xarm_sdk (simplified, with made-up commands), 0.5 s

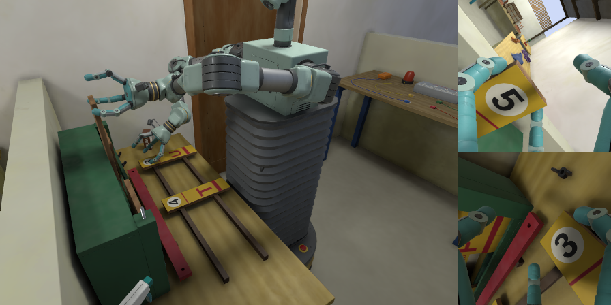R 512 -316 93, 82 0 -57, -57 1 -82, 102, tips 0 -59 147, 51 30 147, -52 29 147. L 670 -56 473, 100 -1 6, -6 0 100, 86, tips 0 59 147, 42 -21 149, -42 -21 149. Base. Camera 729 764 764, -44 -71 -55, -85 53 0
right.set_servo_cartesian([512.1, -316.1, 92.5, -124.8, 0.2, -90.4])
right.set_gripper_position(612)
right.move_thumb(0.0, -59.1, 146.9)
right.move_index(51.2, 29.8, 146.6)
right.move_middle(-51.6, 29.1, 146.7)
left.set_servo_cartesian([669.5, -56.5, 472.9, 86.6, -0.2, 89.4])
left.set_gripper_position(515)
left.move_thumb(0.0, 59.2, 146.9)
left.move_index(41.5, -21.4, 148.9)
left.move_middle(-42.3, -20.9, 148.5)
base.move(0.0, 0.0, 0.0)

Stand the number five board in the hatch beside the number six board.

right.set_servo_cartesian([511.6, -316.6, 92.6, -124.8, 0.1, -90.4])
right.move_thumb(0.0, -59.6, 146.9)
right.move_index(51.5, 30.2, 146.5)
right.move_middle(-52.1, 29.1, 147.1)
left.set_servo_cartesian([690.8, -55.7, 470.8, 85.8, -0.2, 89.3])
left.set_gripper_position(425)
left.move_thumb(0.0, 59.0, 146.9)
left.move_index(23.9, -16.9, 146.5)
left.move_middle(-25.2, -16.8, 146.3)
base.move(0.1, 0.1, 0.0)
